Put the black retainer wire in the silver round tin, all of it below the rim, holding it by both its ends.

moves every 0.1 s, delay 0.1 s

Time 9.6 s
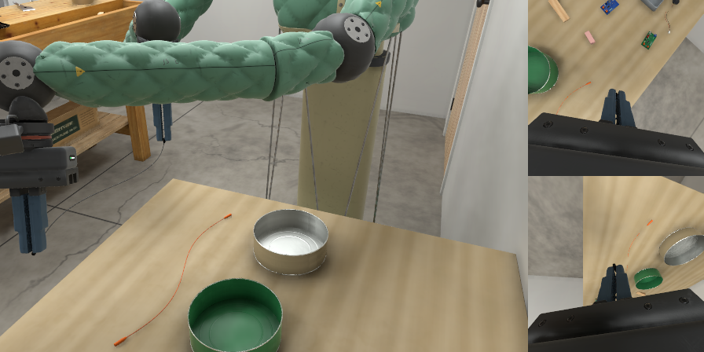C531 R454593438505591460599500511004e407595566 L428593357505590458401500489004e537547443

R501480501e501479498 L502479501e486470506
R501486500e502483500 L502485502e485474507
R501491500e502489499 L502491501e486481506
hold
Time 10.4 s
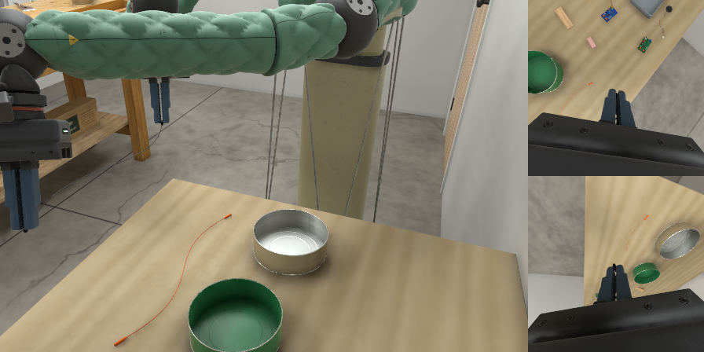C531 R454585438505591460599500511004e408586567 L428585356504590458401500489004e537537443

R501498502500498501500 L503497501500501500500
R500498502500495502500 L504498501501504500500
R498498501500492504500 L506498501502507499500
R496498501500488506500 L508498500503510498500
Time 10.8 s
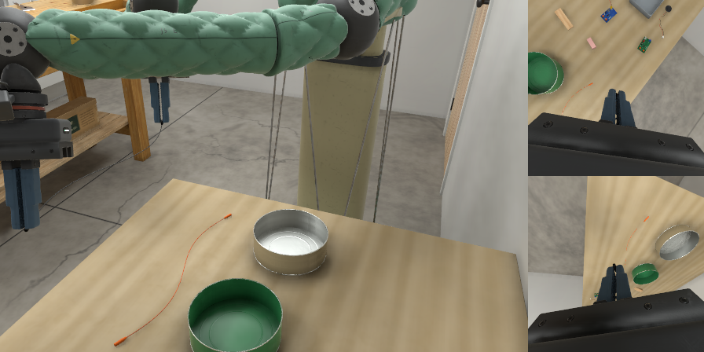C531 R453584439505591460599501514004e407585567 L429584356504591458400500492004e538537443

R494499502500486507500 L509498500503512498500
R493499502500484508500 L510499500503514499500
R493499501500483508500 L510499501503515499500
R493499500500482508500 L510499502503515499500
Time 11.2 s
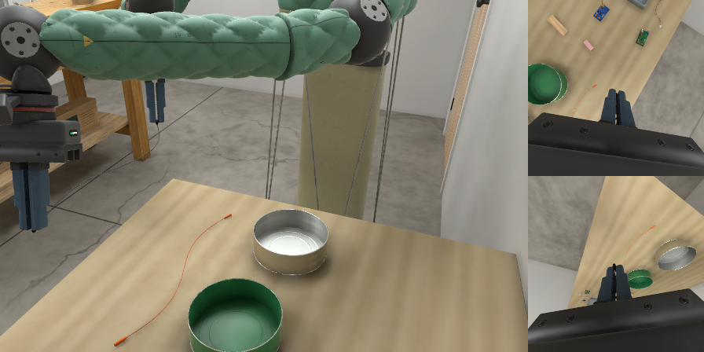C531 R451585439504592461594510533004e401580568 L431585356499592461400503509004e543539441

R493500500500483508500 L511499503503514499500
R493500499500483508500 L510500504503514499500
R493500498501483508500 L510500504502515499500
R493500497501483508500e493490494 L509500505502515499500
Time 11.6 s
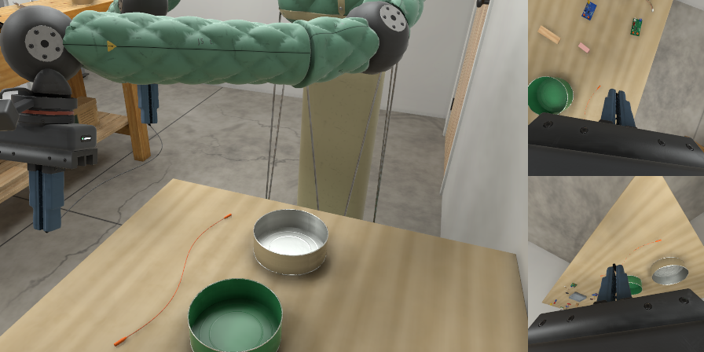C531 R447585439502592462580521556004e395573568 L435585357493594466405504530004e550542438

R493500496501482508500 L511500506502515499500
R494501496500482507500 L510500507502515500500
R493500496500483507500 L509501507501515500500
R493501496501483508500 L509500508501515500500
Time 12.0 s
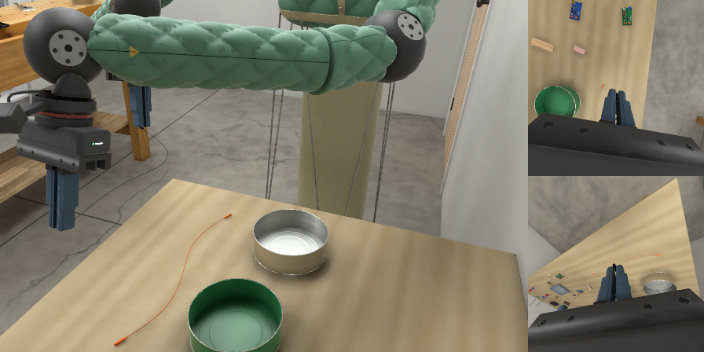C531 R444586437502593463561528574004e391568567 L438586359487595470413504550004e557546436

R494501494501483508500 L508500509501515500500e507499497
R495501493501483507500 L509501509500514500500
R495502493501482507500 L508501510500515500500
R495502493500482508500 L508502511501515500500
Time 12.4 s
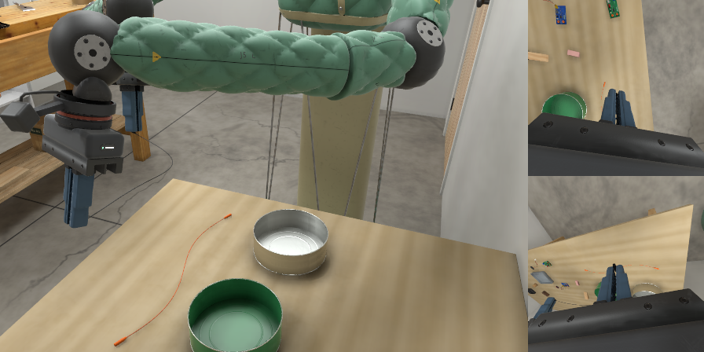C531 R440587434500594465537532587004e388563565 L441587362482595474426504567004e565548434

R495502492500482508500 L507501511500515501500
R496501492501483507500 L506501511500515501500
R496501492501483507500 L507501511500515501500
R496501491501483507500 L506501512500515501500
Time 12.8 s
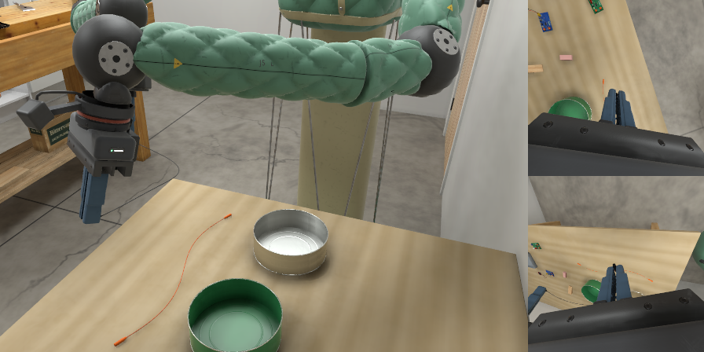C531 R438589431499594466510534594004e386558563 L444588366476595479443504582004e571551434

R497502491501482507500 L506502512499515502500
R498502491501482507500 L505501512499515502500
R498502490501482507500 L505501513498515502500
R499501490501483507500 L504501513498514502500
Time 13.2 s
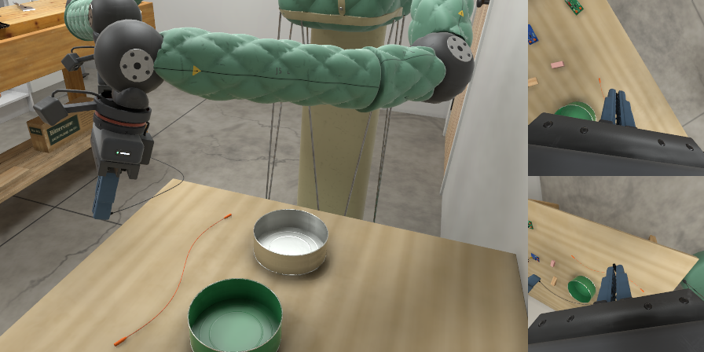C531 R436590427498594467486532594004e385554559 L446590370471594483459504591004e577553434

R499501490502483507500e504497484 L504502514498514502500
R500501490502482507500 L504501513498515502500
R500501490502482507500 L504501513498515502500
R501501490501483506500 L504500512498514503500
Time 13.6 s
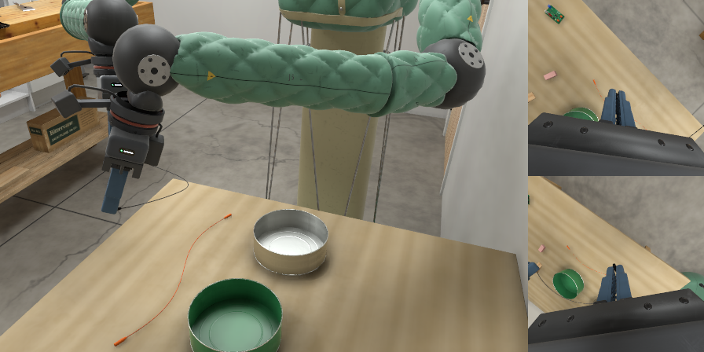C531 R435592422497595469456526586004e385552554 L447591376464593488482506598004e583556434

R502500491501485506500 L504500512498513503500
R503501493501486505500 L504500510498511502500
R503500495501489504500 L503500508499508501500
R502499497501492503500 L503499506499506501500
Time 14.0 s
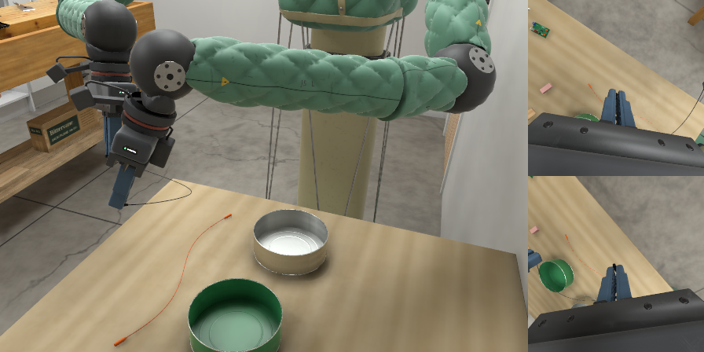C531 R435593418496595470435520574004e385549550 L448592381459591492500509600004e587558434

R502499498500495502500 L503499504499504501500
R502499499500498501500
hold
hold
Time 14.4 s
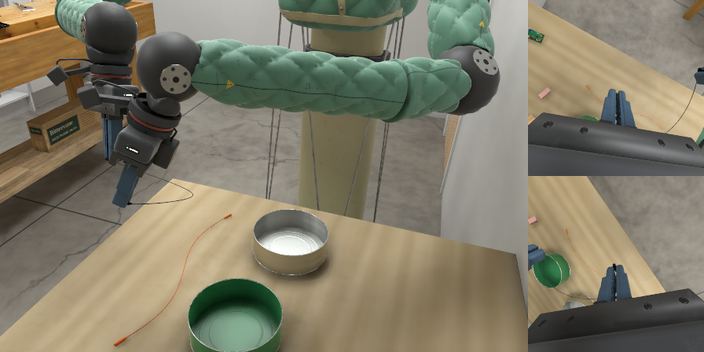C531 R436593417496596471429518568004e385548548 L449592382458591493506510599004e589559434

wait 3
L501498501
hold
hold
L501498501
hold
hold
Le487508508
Le480520517
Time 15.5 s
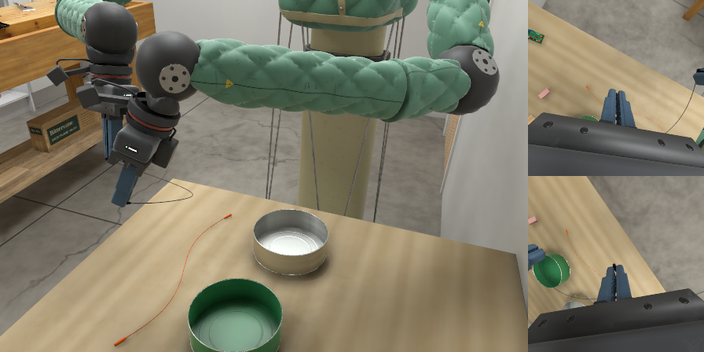C531 R436593417496596471429518568004e385548548 L449592383458591493506510599004e588559434

L501499501e475528524
Le472528526
L501499501e471526527
Le470523527
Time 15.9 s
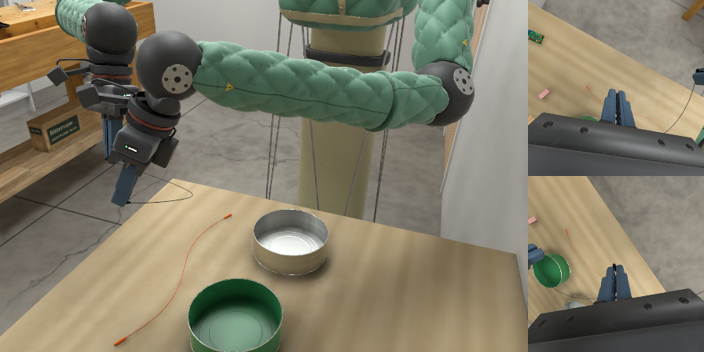C531 R436593417496596471429518568004e385548548 L449592382458590494506510599004e582569443

Le468521527
Le467518528
Le465515528
Le465512527
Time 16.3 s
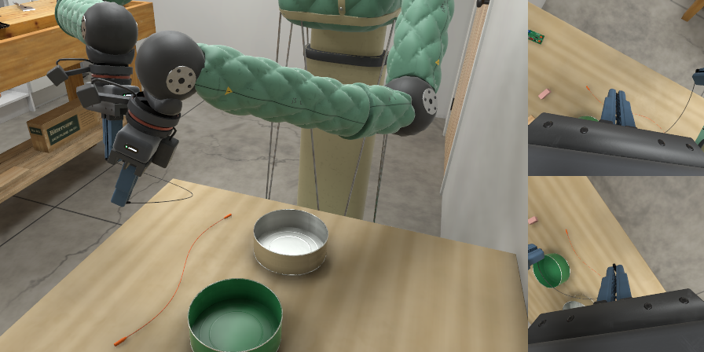C531 R436593417496596471429518568004e385548548 L449592382458590494506510599004e572579455

L501499501e463510528
Le463506527
Le466503524
L501499501
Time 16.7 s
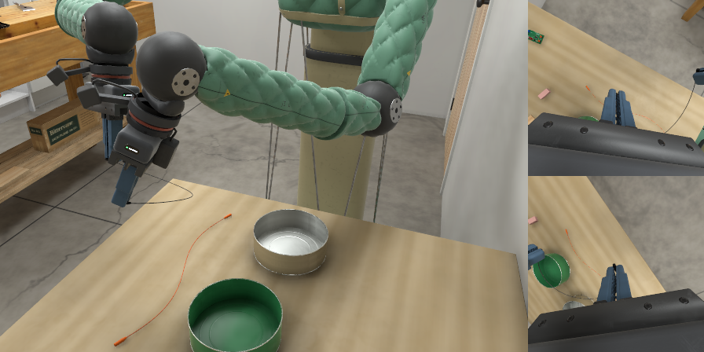C531 R435593417496596471429518568004e385548548 L449592382458590494506510599004e559586467

Le488497504
hold
hold
hold
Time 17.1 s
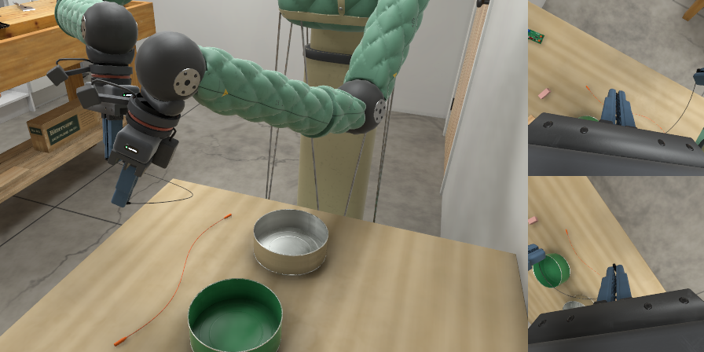C531 R436593417496596471429518568004e385548548 L449592383458591493506510599004e554587472

R502498500500496501500 L503498503499501501500
R504499499501492503500 L504499506499503501500
R507499497501488505500 L507500509499505501500
R510499495502485506500 L510500510499506501500
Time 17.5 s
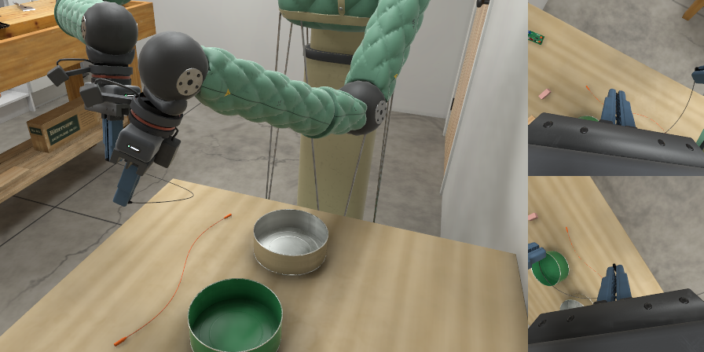C531 R436594417496596471425516565004e385547547 L449592383457590493508511599004e555588473

R513499494502482506500 L515500511499506502500
R517500494502481506500 L518499511499506502500
R520499493502482506500 L522500512499506501500
R525499493502482506500 L527500513498505501500
